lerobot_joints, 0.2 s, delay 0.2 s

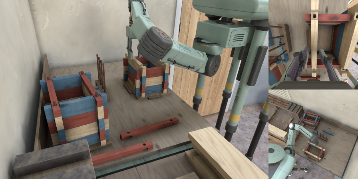R joints -22 110 61 119 -121 -103 -15, 485 -244 1027, 1 -1 -100, -100 0 -1, 40. Torso joints 616. Base. Camera 843 673 1340, -32 -82 -47, -93 36 1
{"j1.pos": -22.5, "j2.pos": 109.5, "j3.pos": 61.3, "j4.pos": 119.0, "j5.pos": -121.3, "j6.pos": -103.3, "j7.pos": -15.1, "grip.pos": 33, "t1.pos": 616.3, "forward.pos": 0.0, "left.pos": 0.0, "turn_left.pos": 0.0}

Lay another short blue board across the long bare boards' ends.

{"j1.pos": -36.8, "j2.pos": 107.9, "j3.pos": 59.4, "j4.pos": 119.3, "j5.pos": -120.2, "j6.pos": -105.8, "j7.pos": -1.7, "grip.pos": 33, "t1.pos": 615.5, "forward.pos": 0.0, "left.pos": 0.0, "turn_left.pos": 0.0}
